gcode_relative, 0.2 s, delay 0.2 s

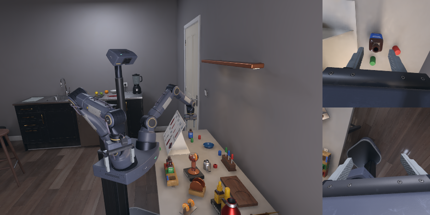R 239 -409 329, 0 0 -100, -50 -87 0, 110. L 253 688 124, 0 0 -100, 88 47 0, 56. Base. Camera 759 -1060 808, -41 88 -26, 91 41 -4

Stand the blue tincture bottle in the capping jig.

T2 G91 G1 X-0.8 Y-0.1 Z-22.2
